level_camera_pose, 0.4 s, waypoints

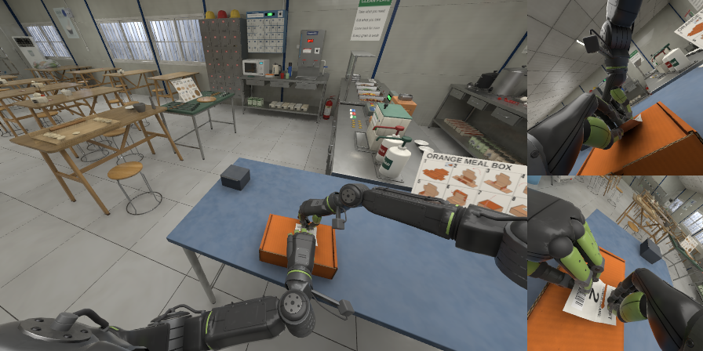R 157 537 395, 0 100 0, -87 0 50, 0, tips 15 41 124, 21 51 125, 4 50 125, -12 51 122, -28 90 109. L 134 511 322, 18 70 70, -15 72 -68, 0, tips 15 -38 124, 21 -53 125, 4 -53 125, -13 -48 121, -28 -50 109. Base. Camera 628, 0 61 80, 100 0 0
R539634349500600500413500550000t500500500i500500500m500500500r500500500l500500500 L534628330518570570485572432000t500500500i500500500m500500500r500500500l500500500 B500500500

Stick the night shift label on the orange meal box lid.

R540637348500600499413501550000t500506498i500497499r500501500 L532627323518571568484570431025t499514500i500489501m500489500r500487500l500485499
